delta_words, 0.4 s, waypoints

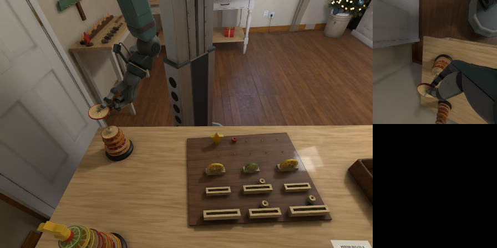R -282 366 451, -63 9 -77, -4 99 14, 0, tips 15 38 124, 16 53 125, 6 45 63. Base. Camera 564, -5 71 70, 100 7 0

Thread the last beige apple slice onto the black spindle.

R down 56 tipaway 6 tipright 6 open 1t501509497i502490496m500500500 B500500500
